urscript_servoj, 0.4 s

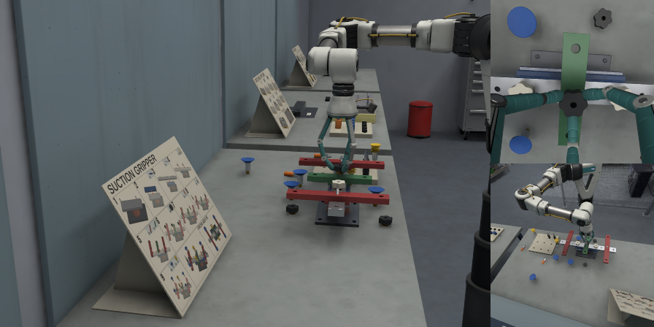R joints 91 45 -99 105 -92 79 -158, 469 -122 143, 2 4 -100, 79 61 4, 26, tips 0 -18 198, 17 11 199, -17 10 198. Torso joints 452. Base. Camera 1136 1337 603, -25 -93 -27, -97 26 0
servoj([1.5829, 0.7865, -1.7270, 1.8370, -1.6048, 1.3790, -2.7491])
rq_move(217)
set_thumb([0.000, -0.018, 0.198])
set_index([0.017, 0.011, 0.199])
set_middle([-0.017, 0.010, 0.198])
set_torso([0.452])
set_base([0.000, 0.000, 0.0000])

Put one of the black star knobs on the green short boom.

servoj([1.5784, 0.7441, -1.7344, 1.8013, -1.6038, 1.4179, -2.4556])
rq_move(193)
set_thumb([0.000, 0.016, 0.184])
set_index([-0.029, -0.017, 0.172])
set_middle([0.029, -0.016, 0.172])
set_base([0.000, 0.000, -0.0001])
